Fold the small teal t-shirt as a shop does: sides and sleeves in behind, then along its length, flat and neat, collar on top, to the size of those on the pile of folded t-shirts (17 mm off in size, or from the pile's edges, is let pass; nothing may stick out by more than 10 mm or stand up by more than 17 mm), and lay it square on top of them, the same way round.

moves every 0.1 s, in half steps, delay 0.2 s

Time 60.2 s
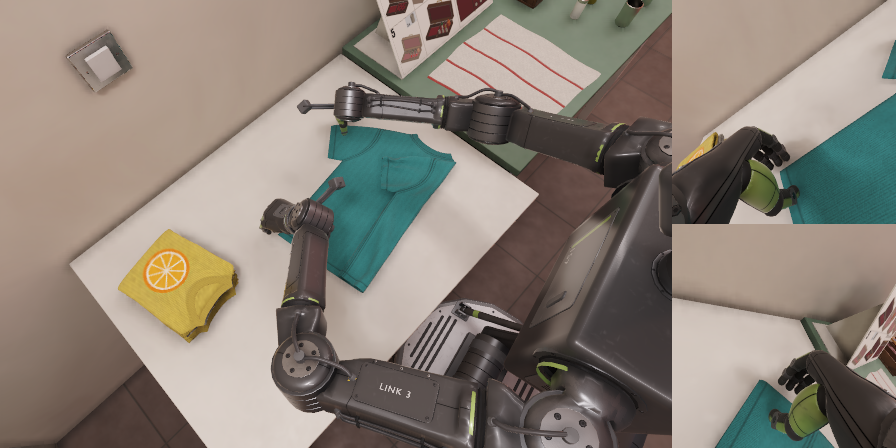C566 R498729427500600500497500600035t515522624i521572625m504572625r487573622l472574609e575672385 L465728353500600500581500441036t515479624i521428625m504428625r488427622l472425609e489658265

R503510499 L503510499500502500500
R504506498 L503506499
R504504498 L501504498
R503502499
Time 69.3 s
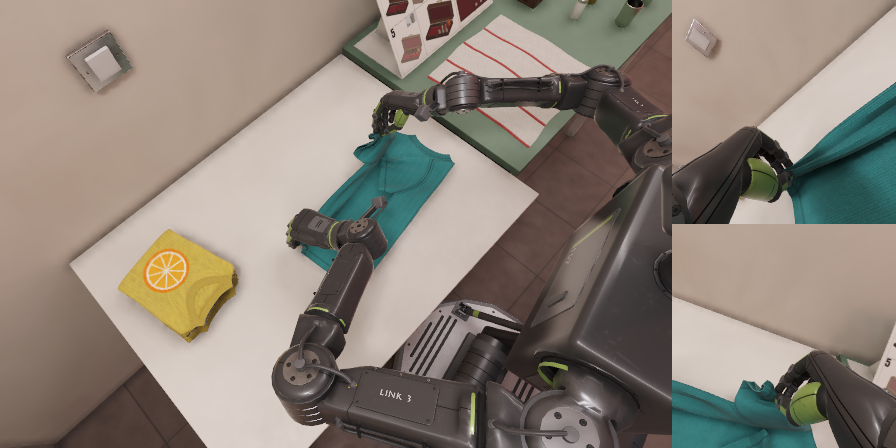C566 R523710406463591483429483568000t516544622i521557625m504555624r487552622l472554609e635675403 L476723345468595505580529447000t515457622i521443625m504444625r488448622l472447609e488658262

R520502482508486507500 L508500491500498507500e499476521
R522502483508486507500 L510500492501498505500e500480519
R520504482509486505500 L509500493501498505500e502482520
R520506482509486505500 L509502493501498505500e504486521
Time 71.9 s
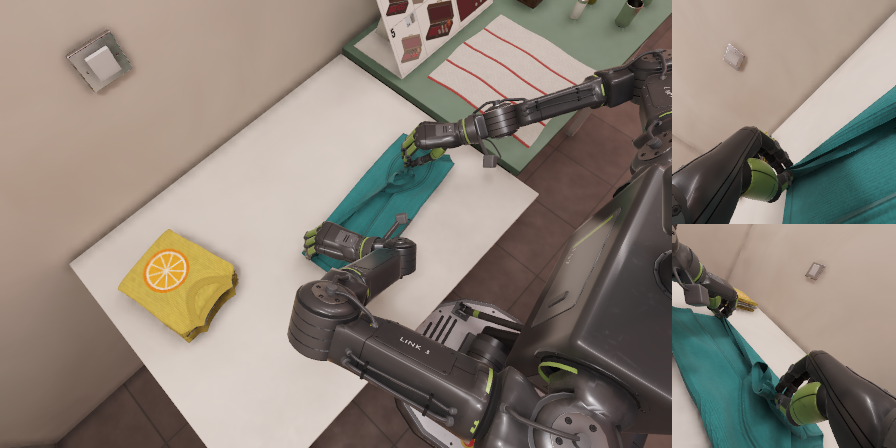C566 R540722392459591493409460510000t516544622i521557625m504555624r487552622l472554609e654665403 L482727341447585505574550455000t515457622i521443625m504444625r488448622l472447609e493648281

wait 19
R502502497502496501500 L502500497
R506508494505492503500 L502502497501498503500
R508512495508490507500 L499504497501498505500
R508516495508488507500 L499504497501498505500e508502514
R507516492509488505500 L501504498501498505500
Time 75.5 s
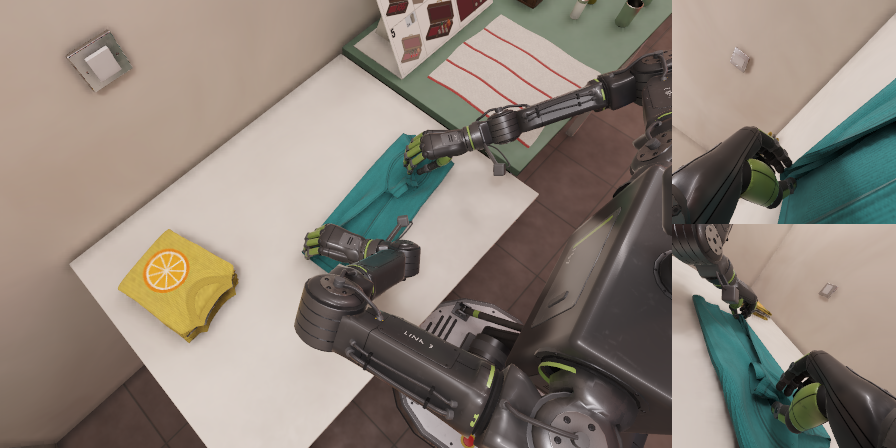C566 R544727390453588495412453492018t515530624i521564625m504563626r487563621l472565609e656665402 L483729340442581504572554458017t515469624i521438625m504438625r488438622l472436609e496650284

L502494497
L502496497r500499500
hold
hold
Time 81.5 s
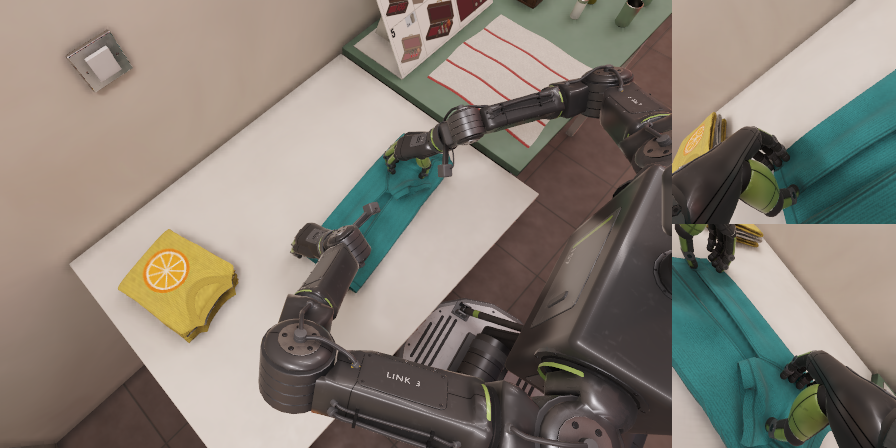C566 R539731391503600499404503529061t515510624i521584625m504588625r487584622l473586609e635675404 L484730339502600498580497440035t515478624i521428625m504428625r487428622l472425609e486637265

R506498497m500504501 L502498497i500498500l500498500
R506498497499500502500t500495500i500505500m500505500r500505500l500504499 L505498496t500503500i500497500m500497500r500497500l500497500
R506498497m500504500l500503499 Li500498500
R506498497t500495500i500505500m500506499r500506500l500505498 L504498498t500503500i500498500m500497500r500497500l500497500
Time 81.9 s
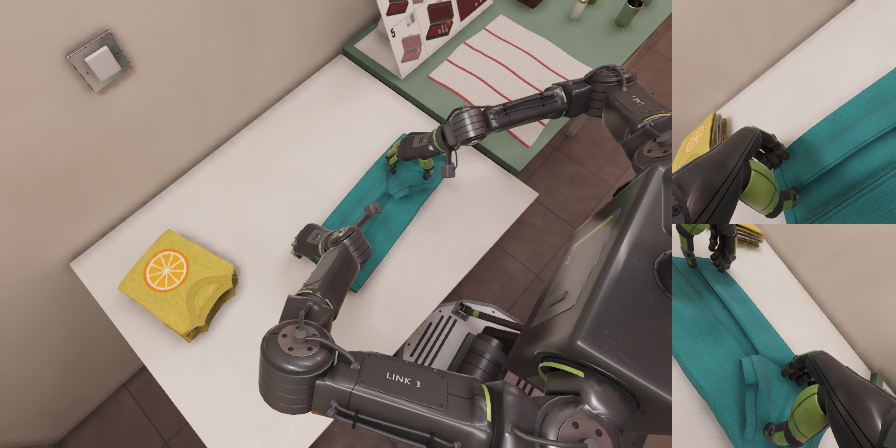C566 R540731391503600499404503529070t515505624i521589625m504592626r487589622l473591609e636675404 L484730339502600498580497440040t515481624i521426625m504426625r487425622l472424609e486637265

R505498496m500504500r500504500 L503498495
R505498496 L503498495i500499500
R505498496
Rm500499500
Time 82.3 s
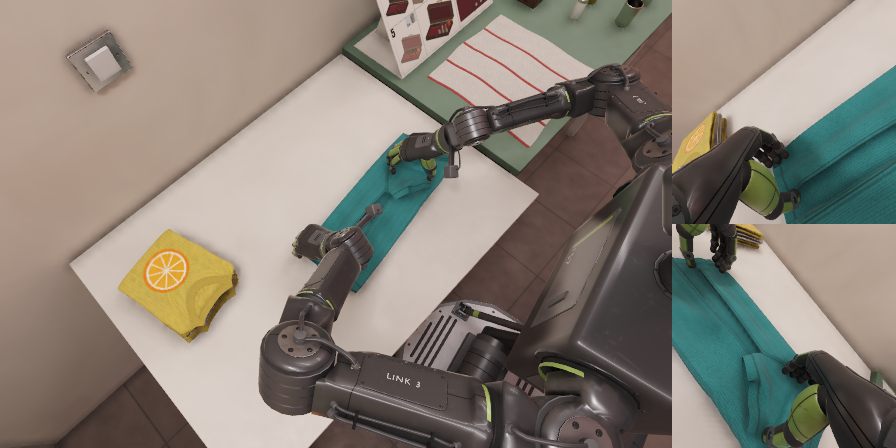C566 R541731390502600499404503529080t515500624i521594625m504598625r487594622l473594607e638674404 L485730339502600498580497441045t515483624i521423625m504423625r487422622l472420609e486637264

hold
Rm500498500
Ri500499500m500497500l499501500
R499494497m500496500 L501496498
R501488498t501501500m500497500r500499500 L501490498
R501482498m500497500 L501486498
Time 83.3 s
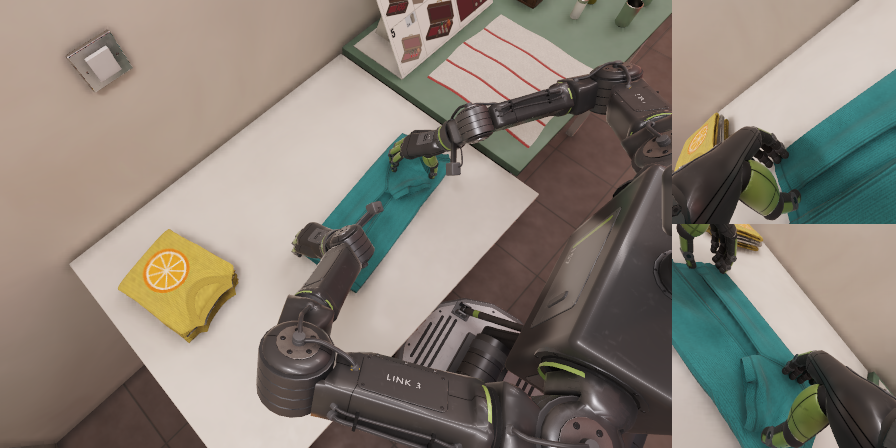C566 R542728390503600499404503529077t515501624i521593625m504593625r487593622l472594607e638673404 L485727339502600498580497440046t515484624i521423625m504423625r487422622l472420609e486636264

R502478497502492501500t500503500i500496500m500498500r500498500l500496502 L501472498502502501500t500499500i500501500m500501500r500501500l500501500
R501478498500482500500t500504500r500496500 L502472497t500496500i500502500
R501478498500470500500t500502500m500499500r500498500l500496501 L500470496500504500500t500499500i500501500e501472494
R501480498500464500500t500506500i500495500m500495500r500495500l501496501 L500468493500506500500t500496500i500501500r500501500l500501500
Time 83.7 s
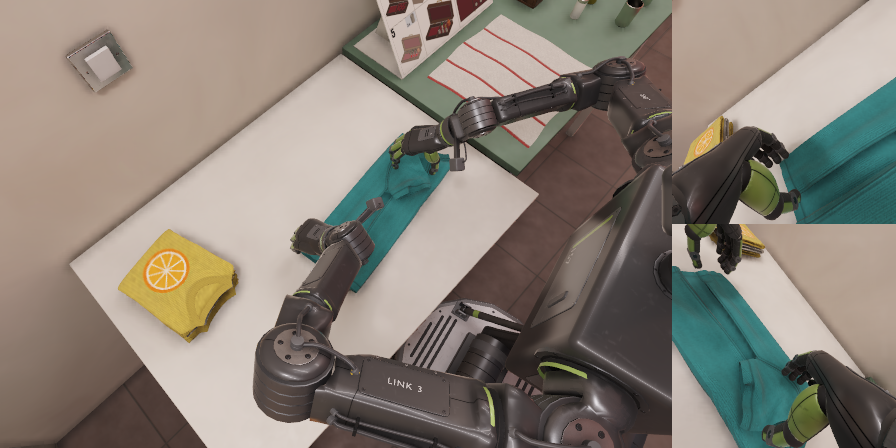C566 R542723390502600500402502522071t515504624i521589625m504591625r487591622l472591609e639670405 L485721339502600499580498440044t515483624i521424625m504423625r487422622l472421609e486632262

R501480498499462502500t500506500i500494500r500495500l500495500 L500466493502506501500t500500501r500502500
R501480498499462502500i500494500m500495500r500495500l500495500 L499466490502506501500t500497500i500501500l500502500
R503482499499462502500t500505500i500494500m500495500r500495500 L499466490500506500500t500500501m500501500l500501500
R502482501500462500500t500505500i500494500m500495500r500495500l500496500 L498466487500506500500t500497499i500501500r500501500l500502500
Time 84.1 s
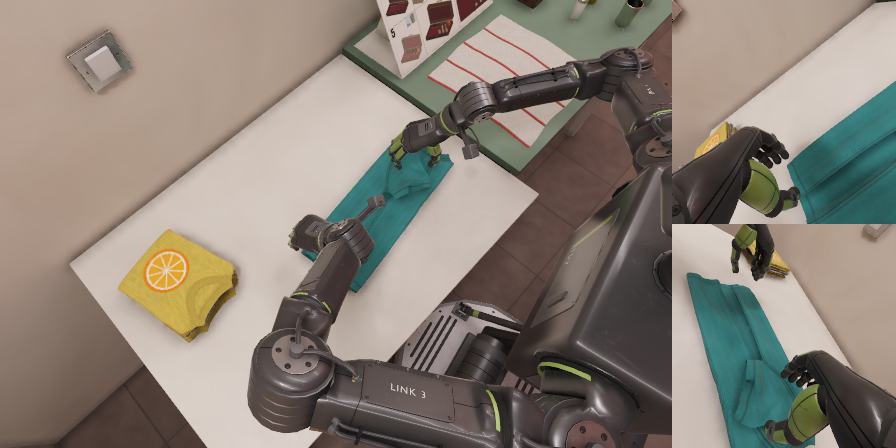C566 R542719390502600500400502494060t515510624i521584625m504586625r487585622l472585609e640666407 L485714338501600499577499436042t515481624i521425625m504424625r487424622l472422609e486626259

R502484501502464501500i500495500m500495500r500495500l500495500e491484507 L498466487502506501500t500499500r500502500
R501486498501466503500t500504500i500495500m500495500r500495500 L498468487502506501500t500496499i500501500e498490476
R503488499499468502500t500504500i500495500m500495500r500495500l500495500 L498470487500506500500t500501500l500501500e497498473
R503490499500470500500t500504500m500495500r500495500 L498472487500504500500t500498500i500501500e498500476
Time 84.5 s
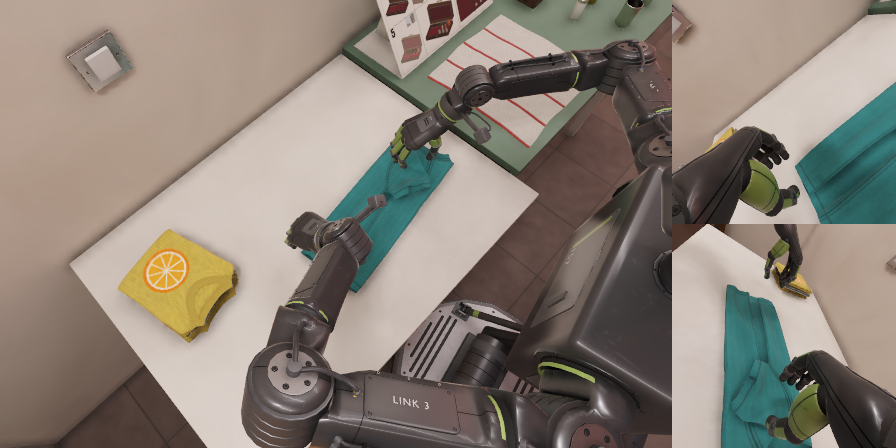C566 R542716391501600500406501467049t515514624i521577625m504580625r487579622l472579609e639662408 L484707335500600500574500433038t515478624i521426625m504425625r487426622l472424609e486622254

R503490499500472500500t500504500i500496500m500495500r500495500l500496500 L500472488500504500500t500501500r500501500
R500490500499476502500t500504500m500495500r500496500 L499474490t500498500i500501500l500501500
R500494500500480500500t500504500m500496500 L501480491500502500500t501492499i500504500m500502500
R503496499500488500500t500502500m500499500 L500486493502502501500t501485497i500507499m500504499
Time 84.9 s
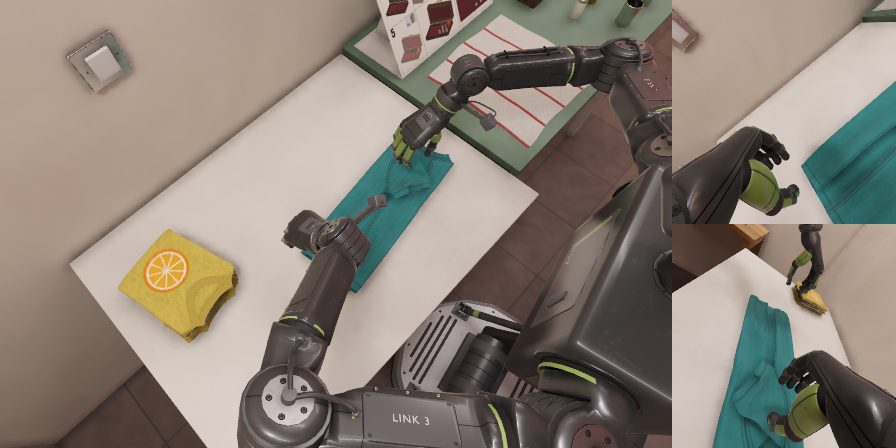C566 R542714391500600500414500450040t515519624i521573625m504575625r487574622l472575609e637663409 L484702334500600500572500431037t515478624i521427625m504425625r487427622l472424609e486621249

Rt499500500m500499500 Lt500503500i500500501m500503500
Rt500503500i500499500m500499500 Lt499508501i500498500
Rt500501500i500500501m500499500 Lm500500501
Rt500505500i500498500m500499500 L501498498
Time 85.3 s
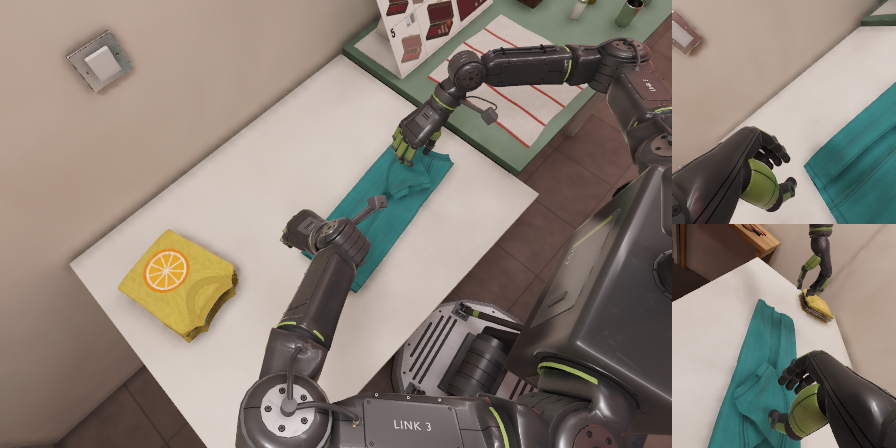C566 R542714392500600499418500443036t515521624i521572625m504572625r487572622l472574609e636663409 L484700333500600500571500430027t516471623i521430625m504428625r487427622l472425609e486619247

Rt499500500i500500501 Li500499500 B500500493
Rt500499500i500500499 B500500478
Rt500498500i500501500 B500500460
B500500447
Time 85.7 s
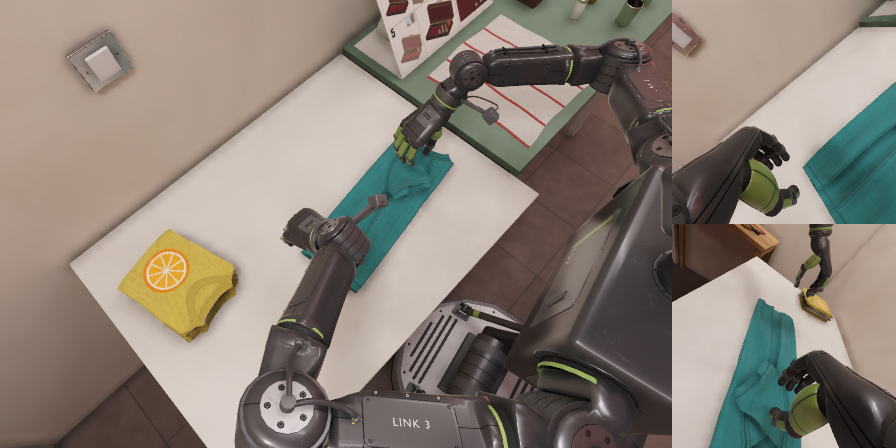C566 R545714393500600500416500446032t515523624i521571626m504571625r487572622l472574609e640663408 L485700336500600500570500428036t515478624i521428625m504428625r487427622l472425609e485619251

B500500443
B500500448
B500500461
B500500479
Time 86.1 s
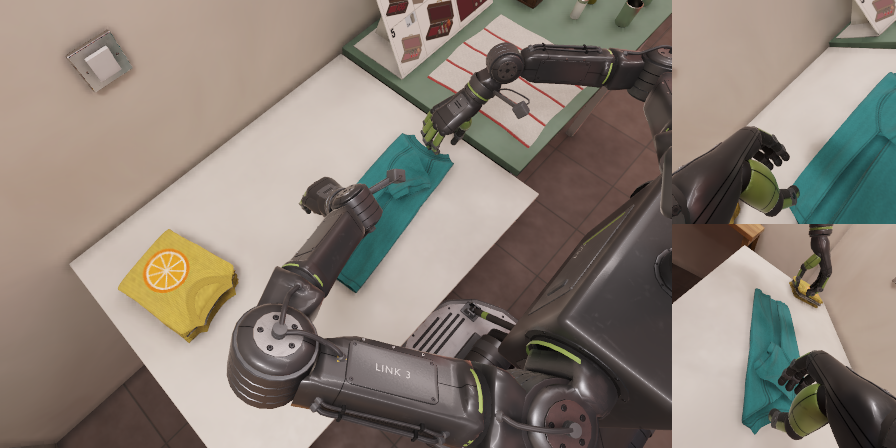C566 R562714400500600500409500459034t515522624i521571625m504571625r487572622l472574609e655663402 L494700352500600500558500419036t515479624i521428625m504428625r487427622l472425609e482619265

L497498495500500500500
hold
hold
hold
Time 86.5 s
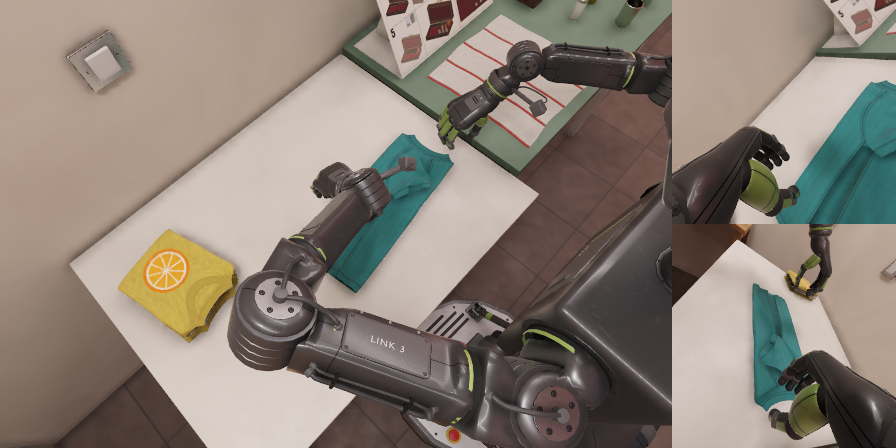C566 R568714402500600499407500464034t515522624i521571625m504571625r487572622l472574609e664663398 L498700358500600500554500416036t515479624i521428625m504428625r487427622l472425609e481619275

hold
hold
L503498499501500498500
L508500501500498494500
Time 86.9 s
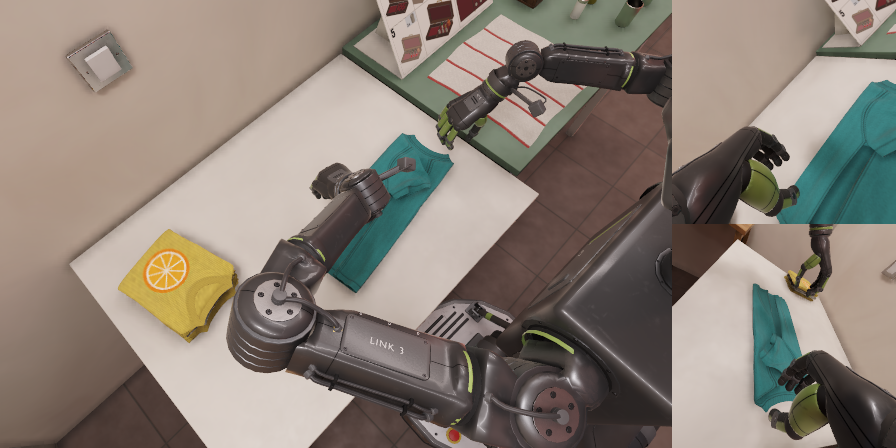C566 R568714402500600499407500464034t515522624i521571625m504571625r487572622l472574609e663663398 L498700358500600500554500416036t515479624i521428625m504428625r487427622l472425609e481619274

L516504501502494488500
L527506507502490480500e501504509
L535504509502488473500e504502514
L544502514502486467500e502506513
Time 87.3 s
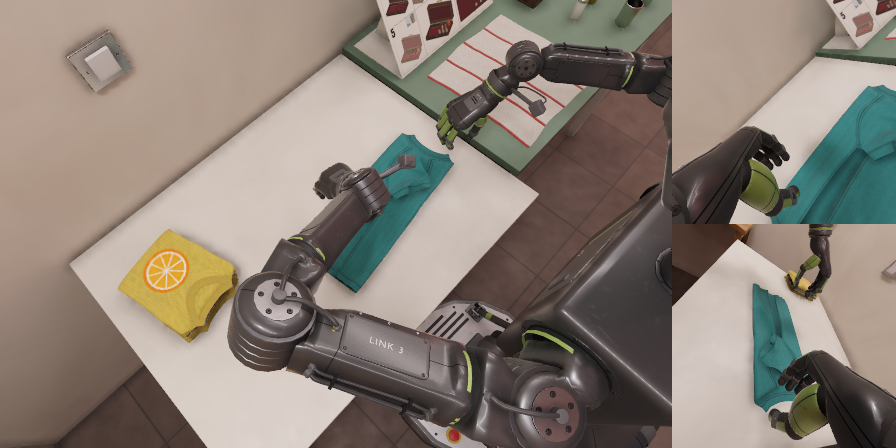C566 R568714402500600500407500464034t515522624i521571625m504571625r487572622l472574609e663663398 L502701359510600501557495418036t515479624i521428625m504428625r487427622l472425609e481620276

L553502517502482461500e502510515
L561502519502476454500e504512520
L568496524502472448500e504512520
L570488531502470442500e504514520
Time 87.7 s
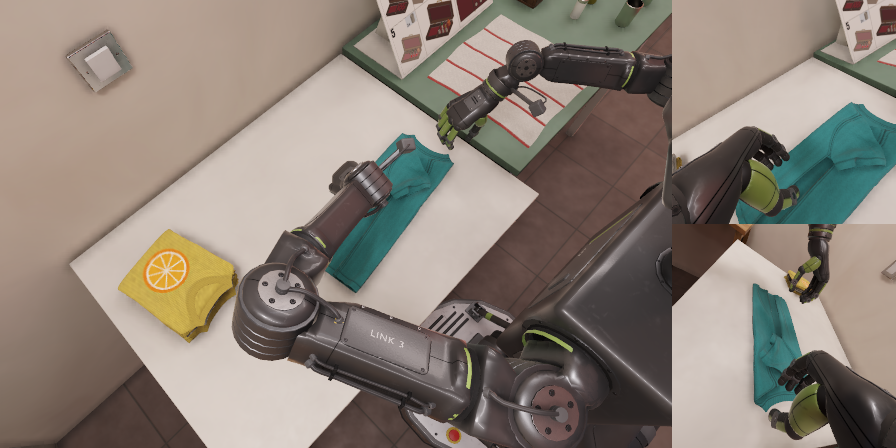C566 R568714402500600500407500464034t515522624i521571625m504571625r487572622l472574609e663663398 L514702364537593506564478426036t515479624i521428625m504428625r487427622l472425609e481622279

L575480536501466437500e505516523
L575474541500462433500e507520525
L575466547498458428500e507522525
L571454554495454423500e508524528
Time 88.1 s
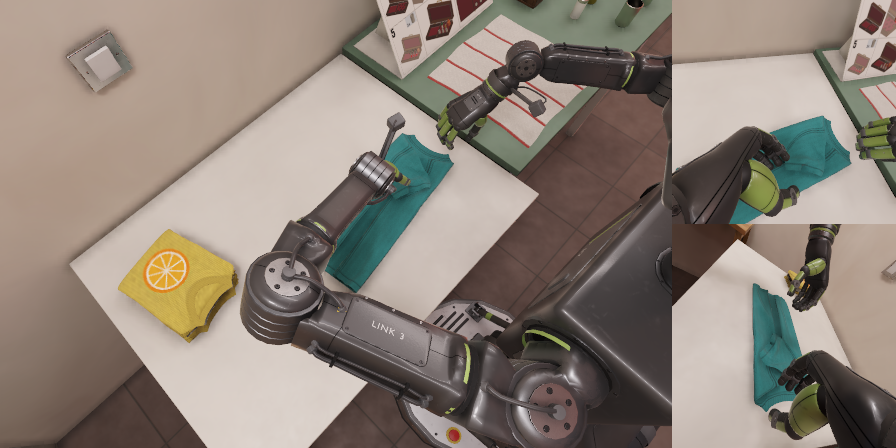C566 R568714402500600500407500464034t515522624i521571625m504571625r487572622l472574609e663663398 L530698371569571518565452441036t515479624i521428625m504428625r487427622l472425609e482624283

L563448560492450420500e510524528
L551442564489448415500e512524529
L540438567487446410500e512530529
L526434571485442409500e514528530
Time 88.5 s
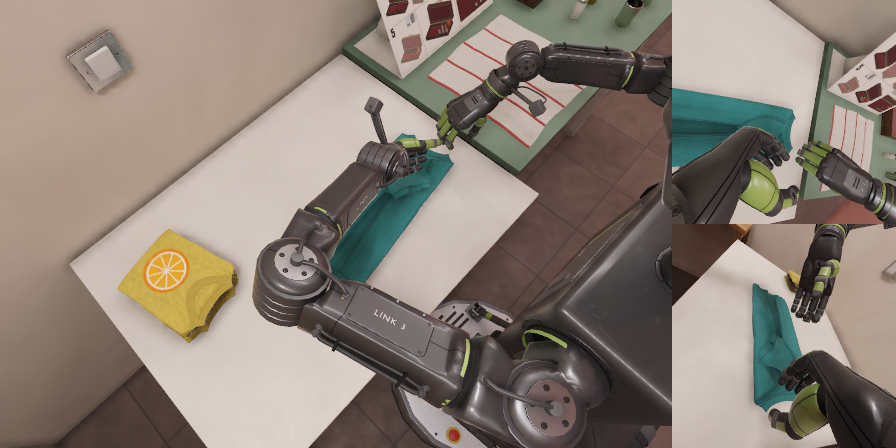C566 R568714402500600499407500464034t515522624i521571625m504571625r487572622l472574609e663663398 L545687385586524545542417464036t515479624i521428625m504428625r487427622l472425609e484628289

L509442572480442405500e514530528
L494450572478442403500
L480458571476440402500
L469474564473440399500
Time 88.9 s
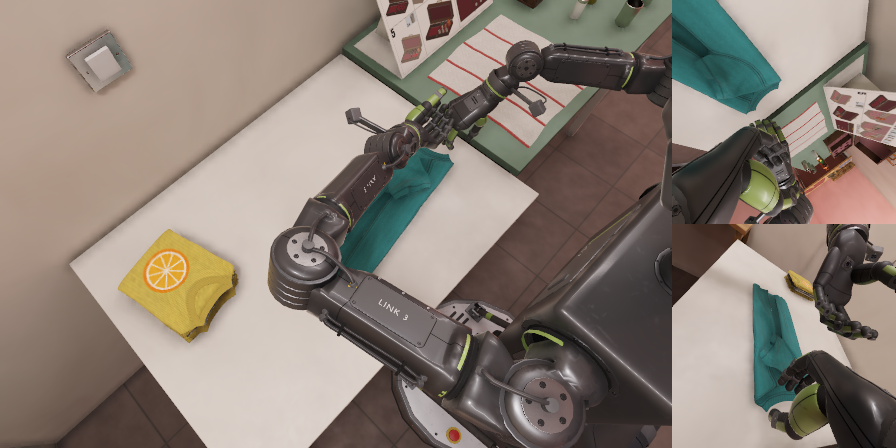C566 R568714402500600500407500464034t515522624i521571625m504571625r487572622l472574609e663663398 L548672403558478578486402483036t515479624i521428625m504428625r487427622l472425609e487634295

L461488557471440399500
L457506549469442400500
L456522541468442402500e522534524
L457538529466442403500e522538522
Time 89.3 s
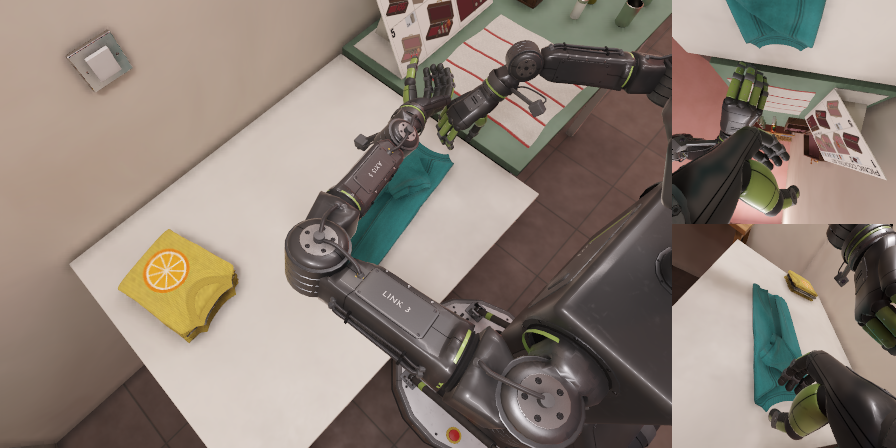C566 R568714402500600499407500464034t515522624i521571625m504571625r487572622l472574609e663663398 L538668418496475597428434480036t515479624i521428625m504428625r487427622l472425609e491641301

L465552516465444405500e522532522
L475562507466444409500e524530522
L484564499464446415500e525530520
L489560494466450422500e525524520
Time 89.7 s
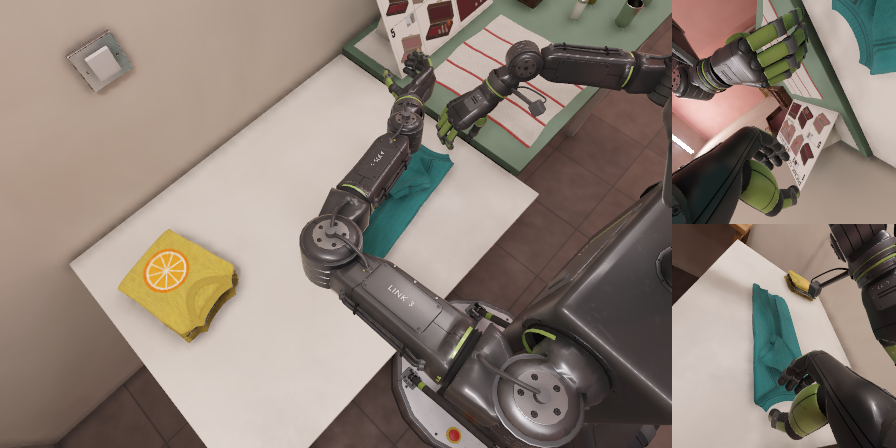C566 R568714402500600499407500464034t515522624i521571625m504571625r487572622l472574609e663663398 L527682424450528582414494449036t515479624i521428625m504428625r487427622l472425609e497649307

L492556491467452431500
L497548489469454440500
L504542487469458446500
L512538483470462449500e522506517
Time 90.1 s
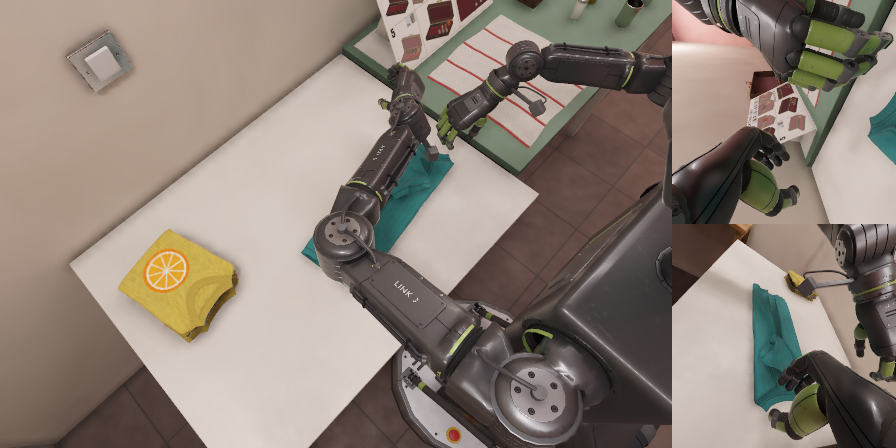C566 R568714402500600500407500464034t515522624i521571625m504571625r487572622l472574609e663663398 L526696422453573550443517420036t515479624i521428625m504428625r487427622l472425609e502654311

L519532481473466454500e520506515
L523528480475470459500e519506512
L526524479476474463500e517502512
L523518480479478468500e515504511
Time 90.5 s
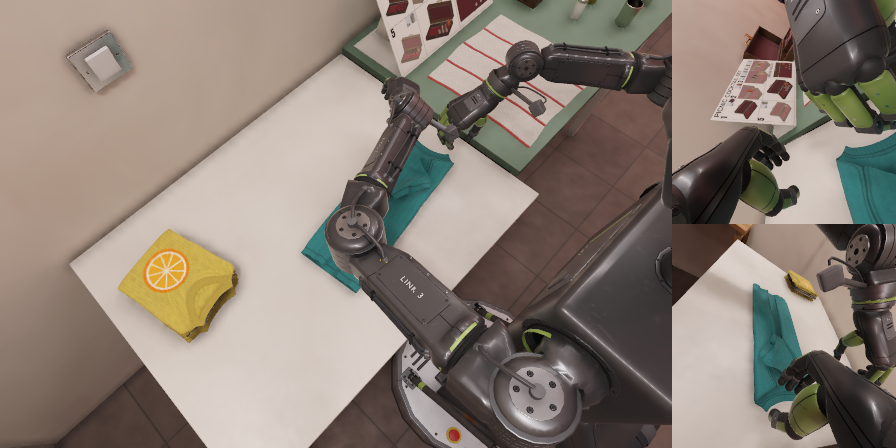C566 R568714402500600500407500464034t515522624i521571625m504571625r487572622l472574609e663663398 L530705418474594521472514405036t515479624i521428625m504428625r487427622l472425609e506655314

L522512482481482473500e514504509
L522510484484486476500e512502508
L519506487487490481500
L512504489491492489500
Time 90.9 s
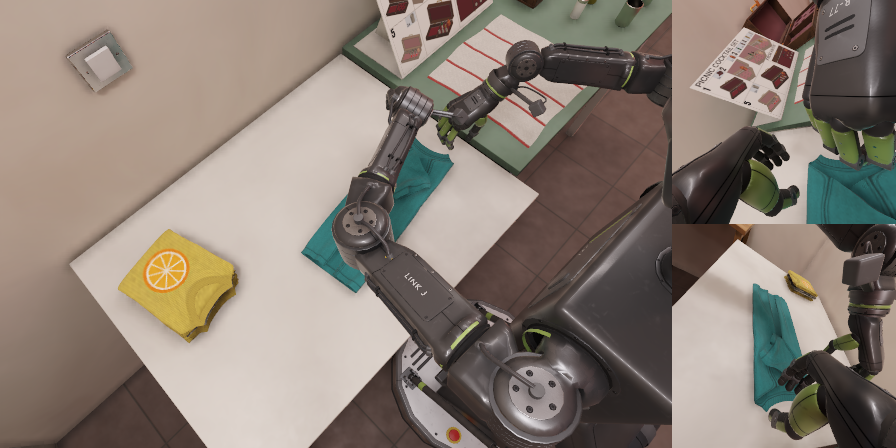C566 R568714402500600500407500464034t515522624i521571625m504571625r487572622l472574609e663663398 L536709414494600505488504401036t515479624i521428625m504428625r487427622l472425609e509656316

L506500494495496494500
L501498496499498497500
hold
hold
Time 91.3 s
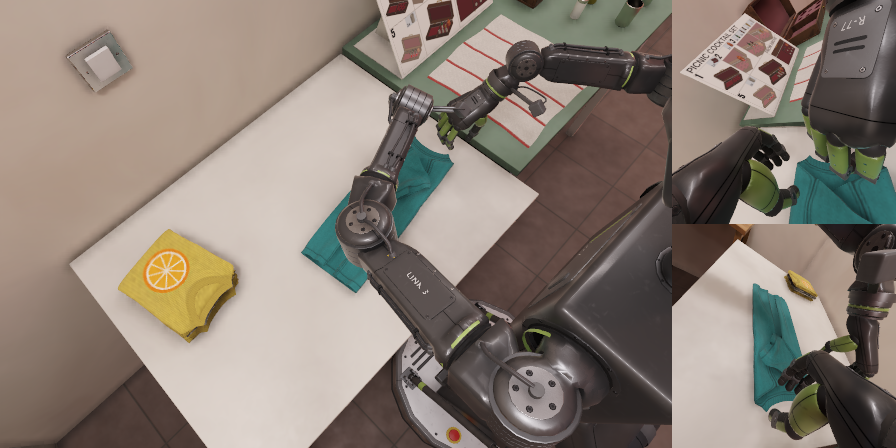C566 R568714402500600499407500464034t515522624i521571625m504571625r487572622l472574609e663663398 L538710412500600500492500400036t515479624i521428625m504428625r487427622l472425609e510656317

hold
hold
L499496496
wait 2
R497504495500498500500 L502506501500502500500
R497512495499496502500 L503516505500504500500
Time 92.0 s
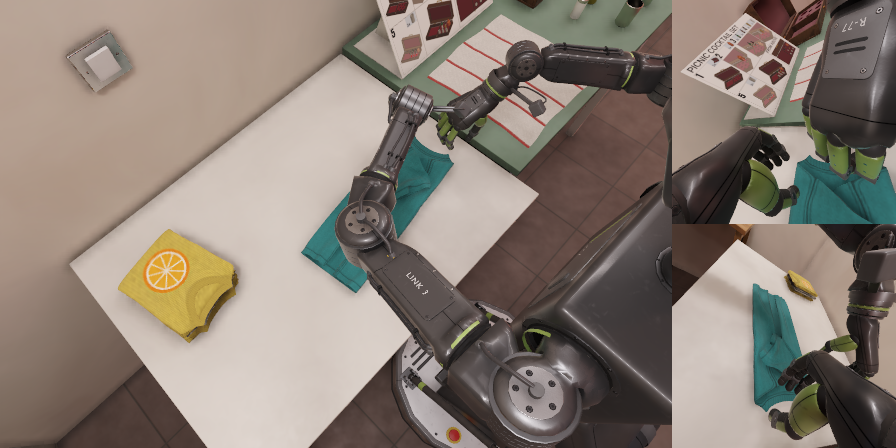C566 R568714402500600499407500464034t515522624i521571625m504571625r487572622l472574609e663663398 L538710412500600500492500400036t515479624i521428625m504428625r487427622l472425609e510656316

R495518496499496502500 L506522508498506499500
R495520496499494502500i500499500r500499500l500499500 L505524510498508499500
R495522494499492504500 L505524510500508500500
R495524494499492504500 L505526510500508500500
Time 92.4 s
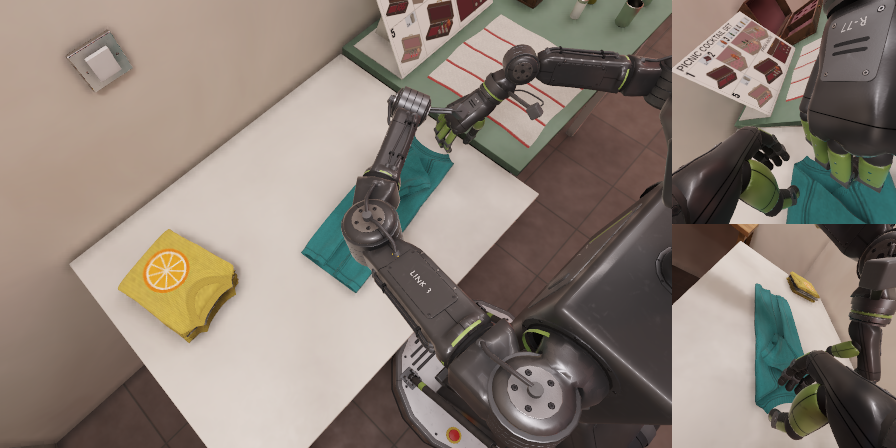C566 R567717402499600499408499461034t515522624i521571625m504571625r487572622l472574609e663664398 L539714414500600499489499401036t515479624i521428625m504428625r487427622l472425609e512658318

R495524496499494504500 L506528508500510500500
R495524494499492504500t500501500i500499500 L506528508500510500500
R497522495499492504500i500500499 L506528508499510502500
R497520497499492504500i500501500 L504526508499510502500
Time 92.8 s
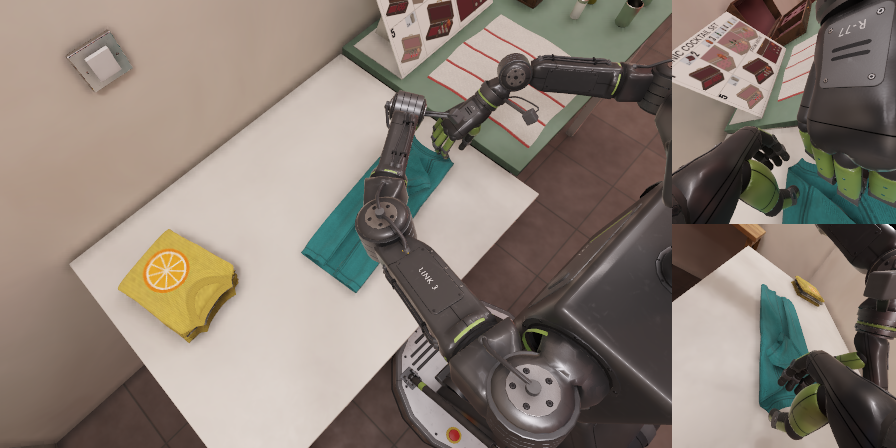C566 R566724401496600497411495455033t515522624i521570625m504571625r487571622l472573609e661668397 L540722417500600498481498402036t515479624i521428625m504428625r487427622l472425609e520662321

R497520497499490504500i500501500 L503522503498510499500
R497518497499492504500 L502520501498510499500
R499516497499494502500 L501518498500508500500
R501514496499496502500 L501516496
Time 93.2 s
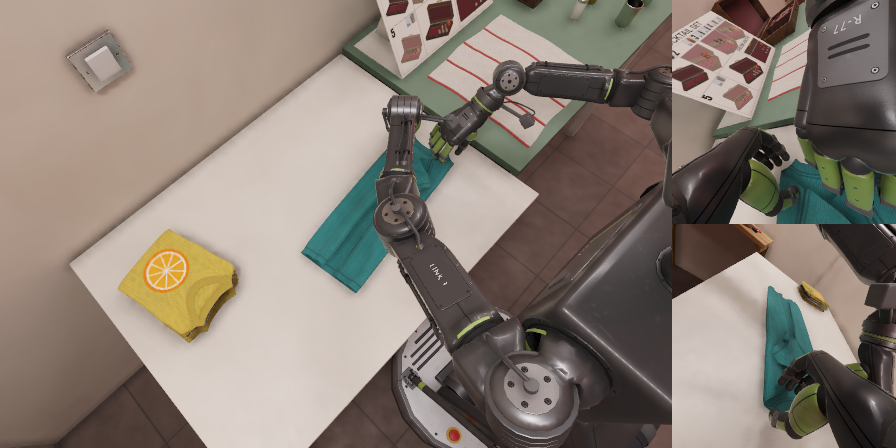C566 R565729401493600496414492449033t515523624i521571625m504571625r487571622l472573609e659671396 L540728419500600496473496404036t515479624i521428625m504428625r487427622l472425609e528664324

R501512496 L501512496
R501510498 L501508496
R499506497 L501506496
R499504497 L499504496
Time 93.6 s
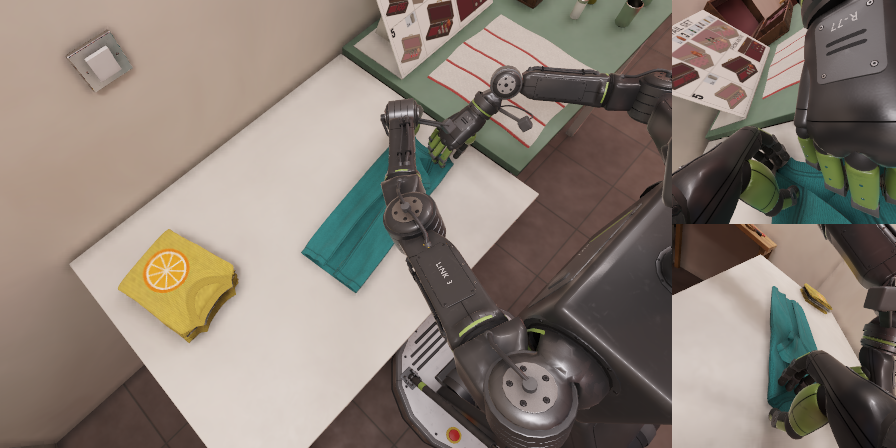C566 R566732401492600495415491448033t515523624i521571625m504571625r487571622l472573609e658673396 L541731419499600497472497404036t515479624i521428625m504428625r487427622l472425609e531665325

hold
L500502494
hold
hold
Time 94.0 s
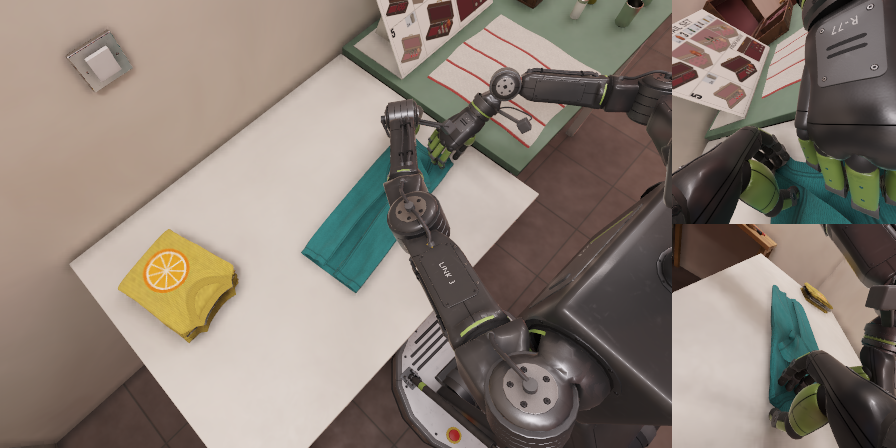C566 R565733401492600495415491448033t515523624i521571625m504571625r487571622l472573609e658673396 L541731419499600497472497404037t514479624i521428625m504428625r487427622l472425609e532665325

R501502498 Lt501499500
R501504498 Lt501499501
hold
Ri500499500 Lt502499501
Lt502500500
Rt500499500
R499504497r500496500l500495500 Lt501498500i500499500r500503500l501503500
Rt500505500i500498500m500499500r500494500l500494500 L500504494t501493499i500502500m500502500r500505500l501506500
R497504495t500510498i500495499m500497499r500495500 L499504489t501487497i500505499m500503499r500505500
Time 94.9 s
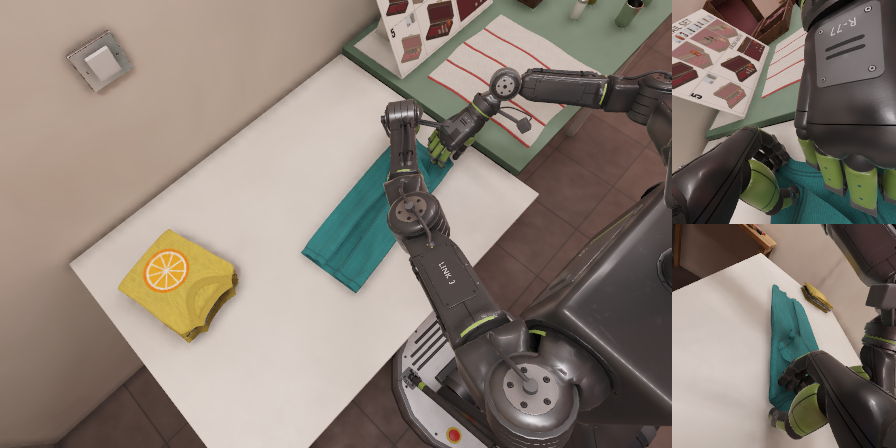C566 R565733401492600495415491448032t515523624i521570625m504571625r487571622l472573609e658673396 L541731419499600496472496404036t515478625i521428625m504428625r487427622l472425609e532665325

R495504494t501516497i500493499m500496499 L497504489t502481496i500508499m500505499l500503500
R495504494t501512497r500498500l500498500 L497502489t502484496i500507499r500502500l500501500
R497502495t501510498i500493499m500496500r500498500l500498500 L497502489t501488497i500505499m500504499r500502500l500501500
R499500496t500507498i500494499m500496500r500497500l500497500 L497500489t501492498i500505499m500504499r500503500l500503500
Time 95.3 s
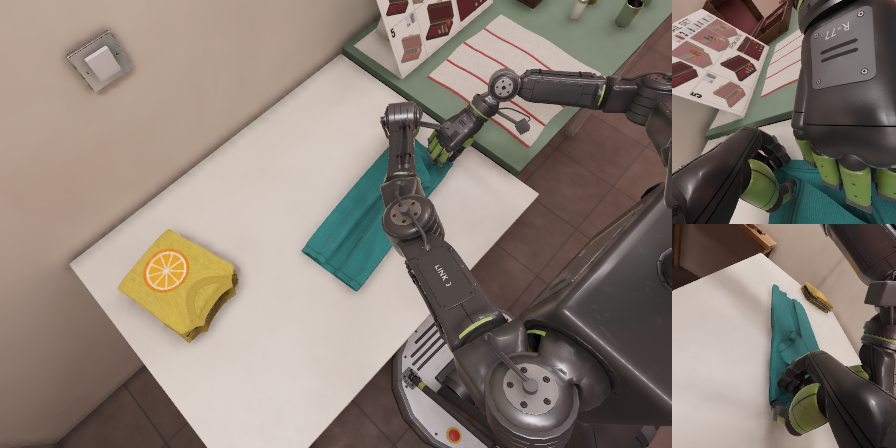C566 R565733400492600495415491448017t516534622i521566625m504567624r487566622l472568609e657673396 L540732418499600496472496404019t515466622i521433624m504431625r487432622l473431609e530666324

R499502496i500494499r500497500l500497500 L499500489r500503500l500504500
R497502495t500505499i500495499m500497500r500497500l500496500 L497500489i500504499m500503500r500503500
R497500495t500504499i500495499m500497500r500497500 L497498489t500496499i500504499m500503500r500503500l500503500
R497500495r500497500 L497498489
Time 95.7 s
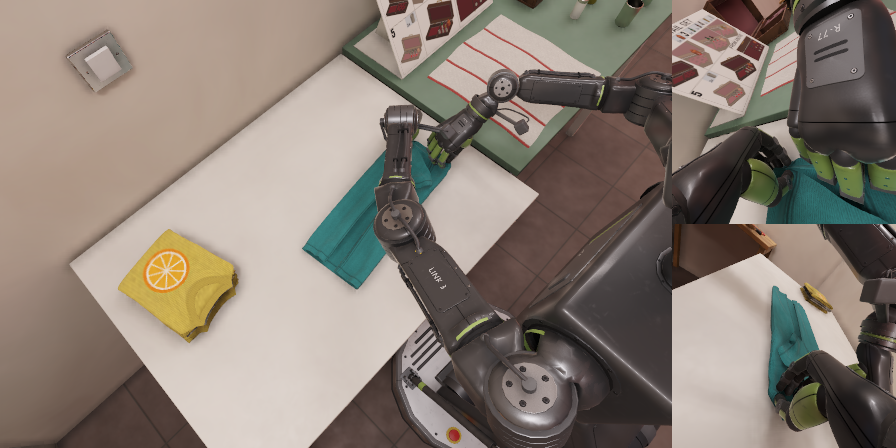C566 R564733400492600495415491448003t516543620i521560624m504562624r487562622l472564609e657674396 L540732416499600497472497404006t516458620i521438624m504436624r487436622l473434609e525667322

Rt500503499i500496499m500498500r500497500l501498500 Li500503500m500502500r500502500l500502500
Rt500501500l501498500 Lt500497500i500503500m500502500r500502500l500502500
Rt500499501i500498500r500498500 Lm500502500
Rt500497502i500499501m500500501l500498500 Lt500499500r500502500l500502500
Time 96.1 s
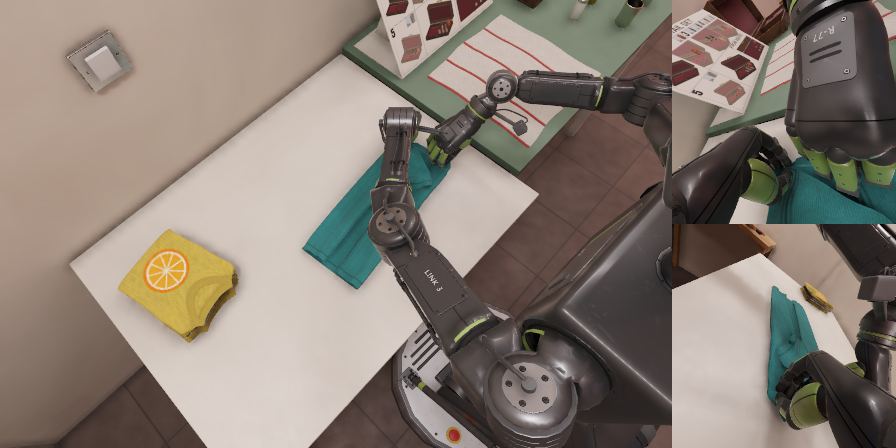C566 R563733400492600495415491448000t516544620i521558623m504559624r487558622l473560609e657674396 L539732415499600497472497404002t516456620i521440624m504438624r487439622l472437609e524667321

Lm500502500r500502500l500502500
Rt501504499i499496499m500498500r500498500l500498500 L499500496t500496499i500504499m500503500r500502500
Rt501507498i499495499m500497500l500498500 Li500505499
R501504498t501508497i500495498m500497499r500498500 Lt500495498m500503499r500501500l500501500
Ri500495498l500498500 Lt500494498i499506499r500502500
Rt501507497i500494498m500498499r500498500 Lm500503499l500502500
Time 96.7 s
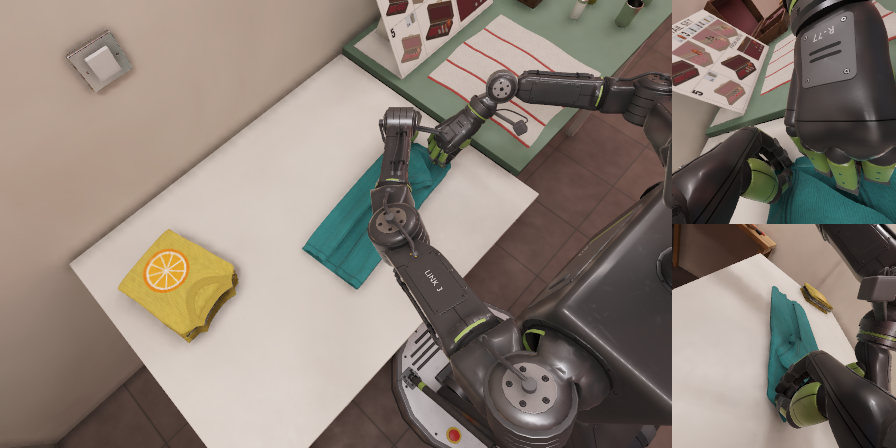C566 R563733400492600495415491448000t515544621i520556624m504557624r487556622l473558609e657674396 L539732415499600497472497404001t516456621i521440624m504440625r487441622l472439609e524667321

Rm500498500 L499500496
Rt501507498 Li500506498m500503499r500501500
L497502495t501493497r500501500l500501500
Rl500499500
Rt501507498i499493498m500498500r500499500
hold
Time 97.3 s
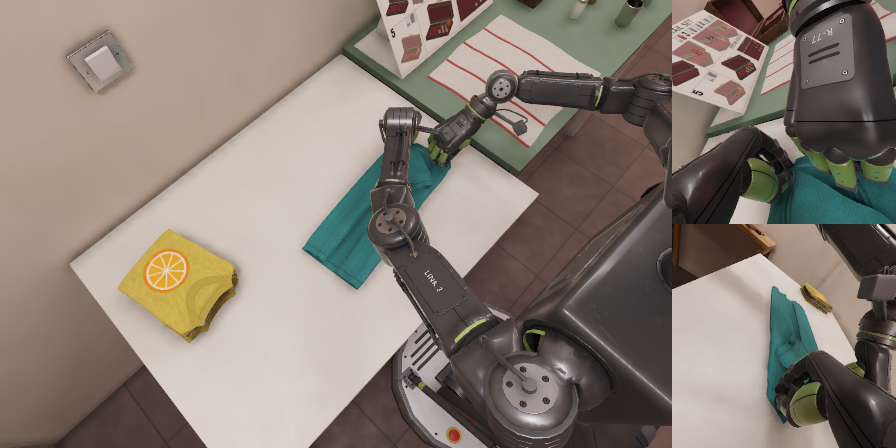C566 R563733400492600495415491448000t515545621i521556624m504556624r488554622l472556609e656674396 L539732415500600497472497404000t516455621i521441624m504441624r487443622l472442609e523667321

Rl500499500
Rt502508496i500492497m500498499r500499500l500499500
Rr500499500l500498500
R501502496m500498499l500499500 L499500496
R501498496501500498500t502507498 L500494494500502500500
R501490496501498496500 L498488493
R500482494503498497500 L497480495502502501500
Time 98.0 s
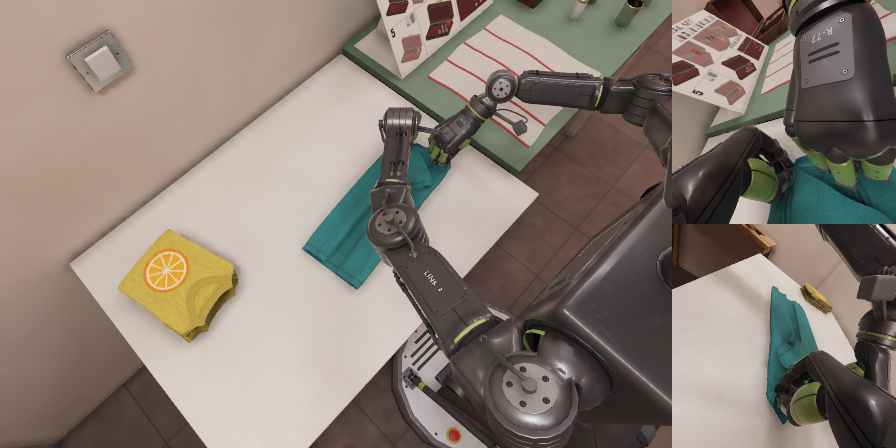C566 R563733400492600495415491448000t515547621i521556625m504554623r488552622l472554609e656674396 L539731415500600497471497404000t516455621i521441624m504441624r487444622l472442609e523667320

R498476493503498497500 L497474495504502499500
R499474496503498497500t502506497m500498500r500499500 L500472494504504499500t501493498e482486496
R497474495503498497500i499493498 L498474493
R497476495501496496500t500495503i500499501m500498501r500495500l500496500 L499478496503502499500m500503500r500501500
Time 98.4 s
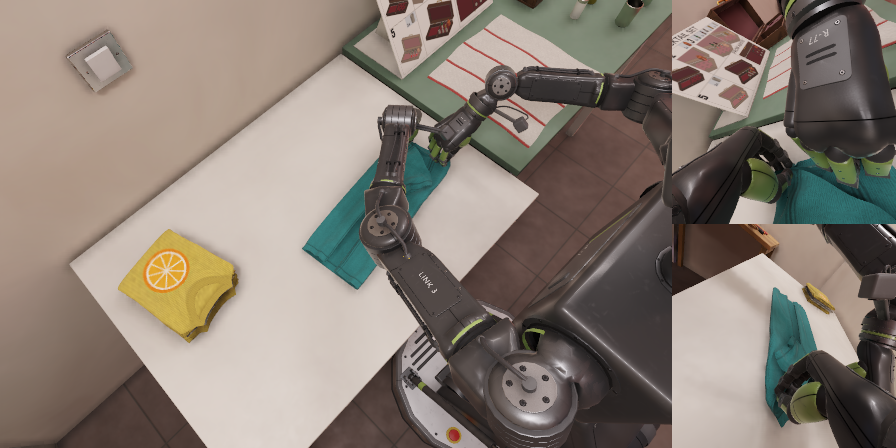C566 R563730399495600497416494446000t515547621i521555624m504554624r488552622l472554609e656673396 L539728415500600498470498405000t516455621i521441624m504442624r487444622l472442609e520666319

R499482496501498496500i500498501m500497501l500495500 L499482496i499507498l500501500
R499488497i500496500m500497501 Lt501493497
Rt501500501i500494499m500496500 Lt501492497m501503499r500501500
Rt501502499i499497499m500499499r500504500l501504500 Li500508498l500501500
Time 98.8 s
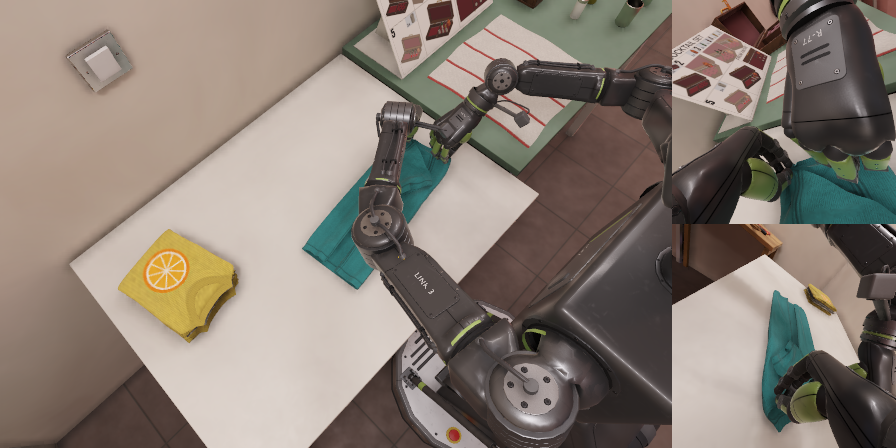C566 R563725399497600498417497445000t514544623i521554626m504552625r487548622l472550610e655671398 L539724414500600500469500405000t516455621i521441625m504442625r487444622l472443609e517664318

Rt501504499i499497499m500499499r500504500
Ri499497499 Lm500503499r500501500
Rl500501500 Lt501491496l500501500
Li499508497
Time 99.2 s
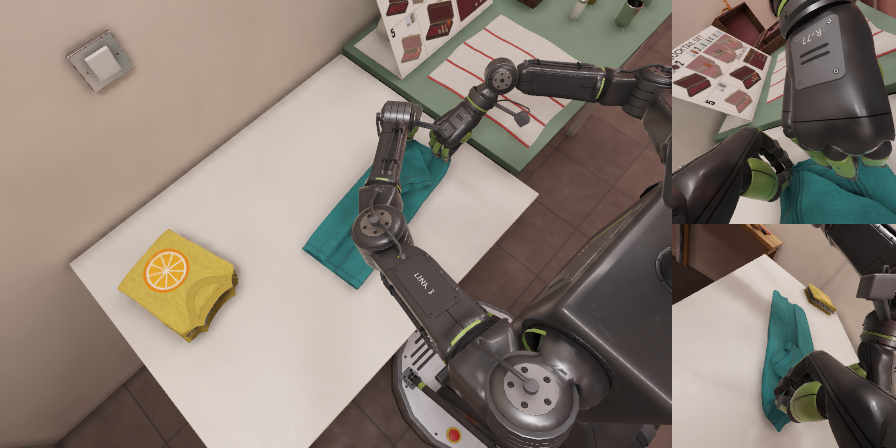C566 R563725399497600498417496445000t514543624i521553626m504551625r487551622l473553609e655671398 L539724414500600500469500405000t516455622i521441625m504443625r487446622l472444609e517664318

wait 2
R501496498 Li500508497
R506494502499500502500t501502500i500497499r500501500l500501500
R508492507496498505500t501498500i500501499m500503500r500504500l500504500
R512490510496496507500t501494500i500504499m500506500r500506500l500505500
R513488512495496509500t501493500m500506500r500506500l500506500
